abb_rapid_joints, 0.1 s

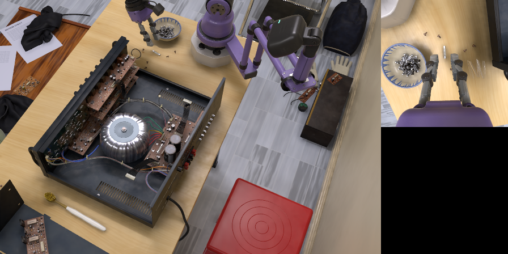R joints 34 19 122 -23 63 -138, 187 -58 59, -24 38 -89, 85 53 -1, 22. Camera 506 887 1105, -25 -48 -84, -93 38 5
MoveAbsJ [34.1,18.6,121.7,-22.7,62.6,-137.7], vmax, fine, tool0;
g_MoveTo 21.8;

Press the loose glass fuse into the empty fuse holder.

MoveAbsJ [33.7,18.7,122.1,-21.4,61.6,-139.6], vmax, fine, tool0;
